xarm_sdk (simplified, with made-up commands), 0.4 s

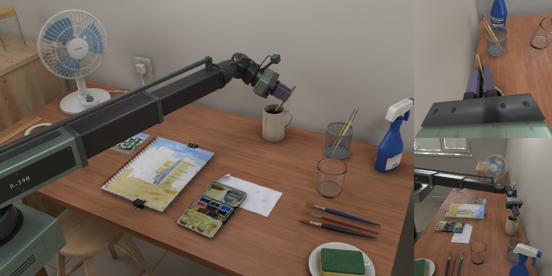R 893 -420 167, 15 -86 -48, -99 -17 1, 7. Camera -287 -833 839, 71 44 -56, 49 -87 -6
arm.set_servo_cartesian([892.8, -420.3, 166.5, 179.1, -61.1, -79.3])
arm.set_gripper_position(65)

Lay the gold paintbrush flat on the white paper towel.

arm.set_servo_cartesian([892.8, -420.1, 214.2, 179.1, -60.9, -79.3])
arm.set_gripper_position(45)
